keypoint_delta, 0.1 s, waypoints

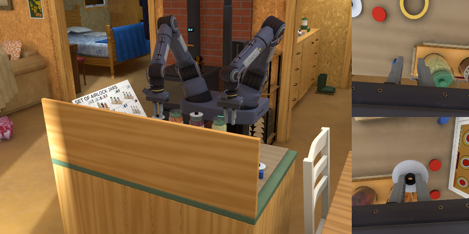R -110 633 1736, 0 100 0, -85 0 52, 18. L 230 622 1584, 0 100 0, -86 0 52, 25. Base. Camera 783, -1 35 94, 100 3 0

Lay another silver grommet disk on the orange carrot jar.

R562468546485500509515500491 L500500499500500501500501501 B501500500
